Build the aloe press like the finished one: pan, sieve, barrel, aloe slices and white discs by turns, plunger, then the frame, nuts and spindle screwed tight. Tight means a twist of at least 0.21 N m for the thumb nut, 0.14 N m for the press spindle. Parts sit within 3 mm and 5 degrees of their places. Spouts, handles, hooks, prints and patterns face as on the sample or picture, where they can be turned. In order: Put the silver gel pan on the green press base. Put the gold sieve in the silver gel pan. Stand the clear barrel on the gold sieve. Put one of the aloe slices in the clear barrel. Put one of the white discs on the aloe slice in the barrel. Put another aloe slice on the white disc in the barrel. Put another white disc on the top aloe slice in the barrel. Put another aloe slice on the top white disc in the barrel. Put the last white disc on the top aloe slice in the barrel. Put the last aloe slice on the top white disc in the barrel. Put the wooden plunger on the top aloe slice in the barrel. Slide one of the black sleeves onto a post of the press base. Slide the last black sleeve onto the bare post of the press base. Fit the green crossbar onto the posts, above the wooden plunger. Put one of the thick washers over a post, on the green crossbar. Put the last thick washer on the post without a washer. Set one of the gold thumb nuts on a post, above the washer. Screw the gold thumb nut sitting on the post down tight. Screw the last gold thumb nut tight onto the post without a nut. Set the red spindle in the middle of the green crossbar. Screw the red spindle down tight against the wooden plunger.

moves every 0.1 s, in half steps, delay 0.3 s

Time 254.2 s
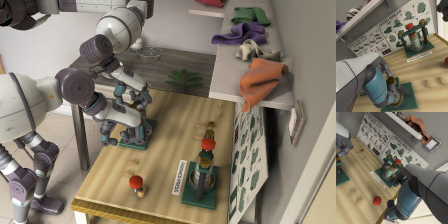C536 R479657415502600501599497512029t524524634i525592635m508554593e354609351 L480667477502600501400502496011t523464633i527421635m509445587e479604587

Lt498488497
Lt500488497i499511496
Lt497498500i502502500
Lt496501500i503498500
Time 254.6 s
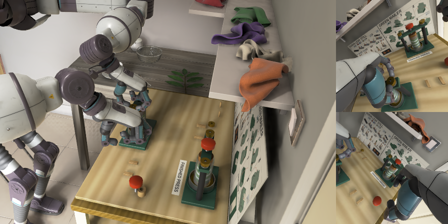C536 R479657415502600501599497512029t524524634i525592635m508554593e354609351 L479667477502600501400502496008t515462633i537424635m509445587e479604587

Lt497503500
Lt501504500i499495500
Lt508505500i493494500
Lt514505500i488494500
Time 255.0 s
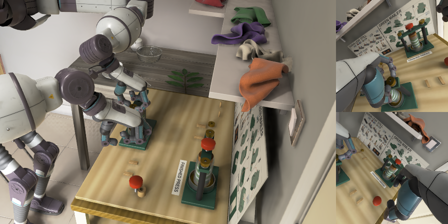C536 R479657415502600501599497512029t524524634i525592635m508554593e354609351 L479667477502600501400502496005t509460633i541426635m509445587e479604587

Lt514503500i488496500
Lt508500499i492501499
Lt503495498i497506498
Lt501491498i500511497
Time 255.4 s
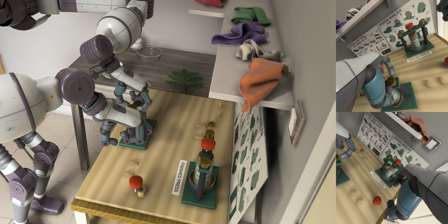C536 R479657415502600501599498512029t524524634i525592635m508554593e354609351 L480667477502600501400502496014t516466633i534419635m509445587e479604587

Lt499491498i501510497
Li502509497
Lt498491497i503509496
Lt497491497i504510496
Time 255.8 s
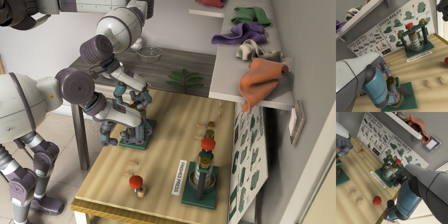C536 R479657415502600501599498512029t524524634i525592635m508554593e354609351 L480668477502600501400502496012t524465633i526421635m509445587e479604587

Lt496490497i505510496
Lt496489497i505511496
Lt496488497i503512496
Lt497488497i501512496
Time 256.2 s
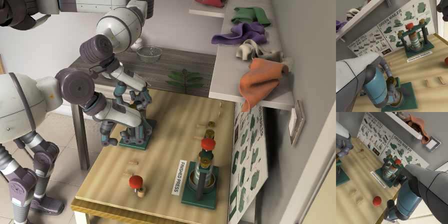C536 R479657415502600501599497512029t524524634i525592635m508554593e354609351 L480667477502600501400502496011t522464633i529421635m509445587e479604587

Lt499488497i500512496
Lt497497500i503503499
Lt497500500i503500499
Lt497502500i503497500
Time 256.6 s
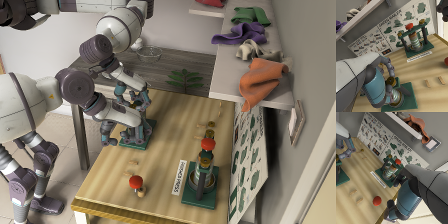C536 R479657415502600501599497512029t524524634i525592635m508554593e354609351 L479667477502600501400502496007t513461633i537424636m509445587e479604587

Lt499504500i500496500
Lt505504500i495494500
Lt512505500i489494500
Lt515504500i487495500
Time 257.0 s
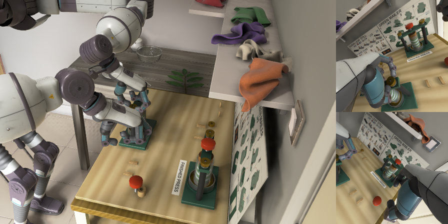C536 R479657415502600501599498512029t524524634i525592635m508554593e354609351 L479667477502600501400502496006t508461633i542425635m509445587e479604587

Lt511501499i491499499
Lt505497499i495504499
Lt502492498i499509498
Lt501490498i501511498
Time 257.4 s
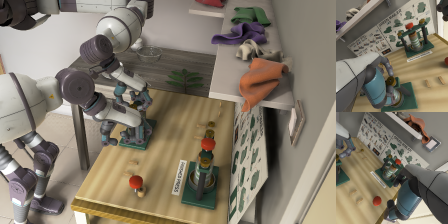C536 R479657415502600501599498512029t524524634i525592635m508554593e354609351 L480667477502600501400502496015t520466633i531418635m509445587e479604587

Lt499491498i502510497
Lt498491498i503509497
Lt497491497i504510496
Lt496490497i504510496
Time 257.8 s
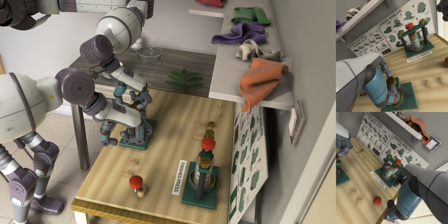C536 R479657415502600501599498512029t524524634i525592635m508554593e354609351 L480667477502600501400502496012t524464633i526421635m509445587e479604587

Lt496490497i504511496
Lt496489497i503512496
Lt497488497i502512496
Lt499487497i501512496
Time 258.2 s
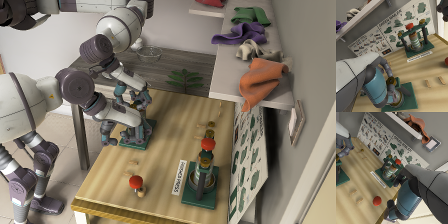C536 R479657415502600501599497512029t524524634i525592635m508554593e354609351 L480667477502600501400502496011t520464634i530421636m509445587e479604587

Lt501488497
Lt498499499i503502499
Lt496502499i503498499
Lt497503500
